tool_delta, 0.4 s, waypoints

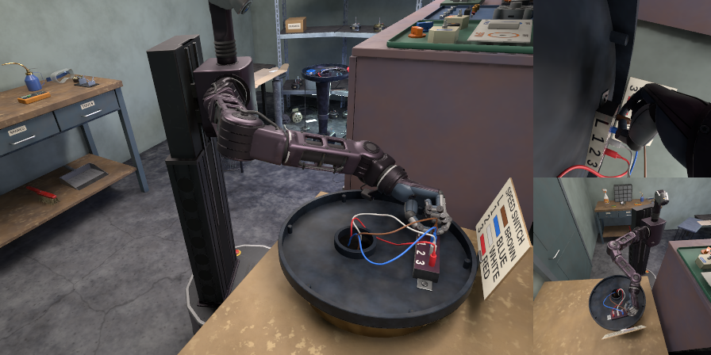R 282 463 535, 3 50 -87, 100 -5 1, 0, tips 11 31 89, 15 47 93, 5 37 53, -8 36 47, -19 35 43. Base. Camera 575, -4 51 86, 100 7 0

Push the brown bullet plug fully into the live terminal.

R507498505501500499500t508522483i506476479m500500500r500500500l501500500 B500500500
